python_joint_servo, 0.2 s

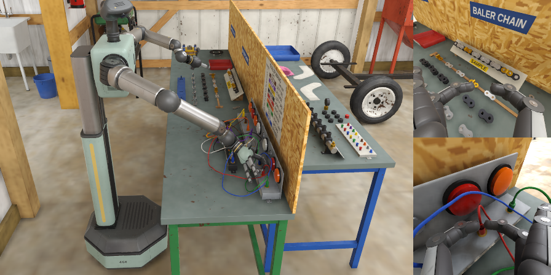R joints 82 43 -122 66 -18 -45 -131, 778 -507 68, 72 -51 -46, -57 -82 2, 6, tips 0 -13 129, 23 100 132, 0 11 130, -23 103 129. L joints 65 87 -77 125 -42 -63 -134, 562 516 227, 73 50 -47, 57 -82 1, 25, tips 0 23 129, 23 -102 129, 0 -20 131, -23 -103 129. Torso joints 823. Base. Camera 425 -1931 1057, 5 87 -49, 100 -5 0
right.servo_j([1.430, 0.753, -2.129, 1.151, -0.309, -0.785, -2.289])
right.gripper.move(0.006)
right.move_thumb(0.000, -0.013, 0.129)
right.move_index(0.023, 0.100, 0.132)
right.move_middle(0.000, 0.011, 0.130)
right.move_ring(-0.023, 0.103, 0.129)
left.servo_j([1.142, 1.522, -1.343, 2.178, -0.734, -1.099, -2.341])
left.gripper.move(0.025)
left.move_thumb(0.000, 0.023, 0.129)
left.move_index(0.023, -0.102, 0.129)
left.move_middle(0.000, -0.020, 0.131)
left.move_ring(-0.023, -0.103, 0.129)
torso.move(0.823)
base.move(0.000, 0.000, 0.000)

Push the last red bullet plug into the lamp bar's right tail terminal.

right.servo_j([1.428, 0.752, -2.130, 1.148, -0.307, -0.784, -2.289])
right.move_thumb(0.000, -0.013, 0.128)
right.move_index(0.023, 0.102, 0.129)
left.move_middle(0.000, -0.020, 0.130)
